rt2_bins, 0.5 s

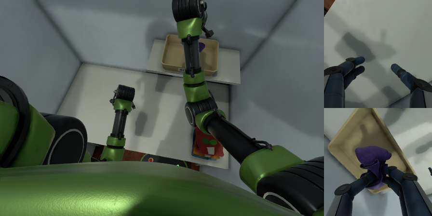R 638 -16 486, 18 0 -98, -84 52 -15, 4, tips 0 -12 142, 12 11 146, -12 9 146. L 422 283 171, 0 0 -100, 74 67 0, 56, tips 0 37 146, 12 -36 147, -12 -36 147. Base. Camera 91 12 967, 39 7 -92, 19 -98 0

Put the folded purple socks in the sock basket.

0 143 127 113 127 140 125 255 128 128 128 128 128 128 128 128 128 128 128 128 128 128 128 142 128 128 128 128 128 128 128 128 128 128 128 128
